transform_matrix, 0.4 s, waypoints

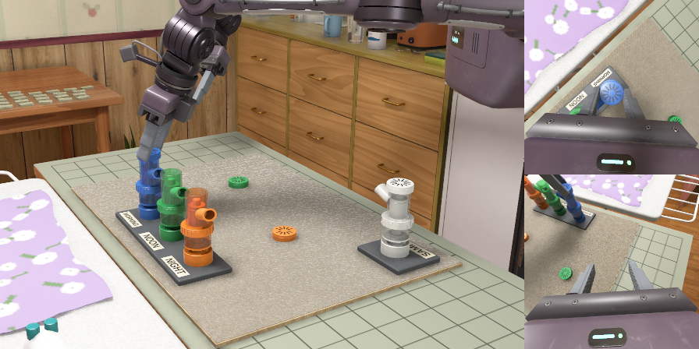R 649 -231 1024, 44 55 -71, 78 -63 0, 58. L 718 58 1003, 34 -16 -93, -42 -91 0, 40. Base. Camera 689 1191 1371, -14 -93 -35, -99 14 1
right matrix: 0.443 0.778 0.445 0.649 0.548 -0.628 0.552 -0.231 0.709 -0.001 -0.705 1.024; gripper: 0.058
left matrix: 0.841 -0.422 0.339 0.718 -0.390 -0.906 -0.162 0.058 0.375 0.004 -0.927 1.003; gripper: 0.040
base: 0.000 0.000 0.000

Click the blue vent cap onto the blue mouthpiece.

right matrix: 0.443 0.778 0.445 0.648 0.549 -0.628 0.552 -0.231 0.709 0.000 -0.705 1.025
left matrix: 0.849 -0.423 0.318 0.716 -0.395 -0.906 -0.151 0.060 0.352 0.002 -0.936 0.986; gripper: 0.030
